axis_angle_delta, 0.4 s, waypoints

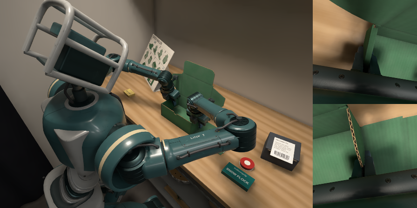R 522 -114 18, 33 1 -95, 2 -100 -1, 3. L 535 94 44, 34 2 -94, 2 -100 -1, 8. Base. Camera -88 -502 687, 51 62 -60, 76 -65 -3

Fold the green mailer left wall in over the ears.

right position: -0.1 -0.1 -1.2; rotation: -0.57 -0.81 0.15 0.9; gripper: 0.0
left position: 0.3 0.2 -2.2; rotation: -0.39 -0.03 0.92 1.0; gripper: 0.8
base: 0.0 0.0 0.0
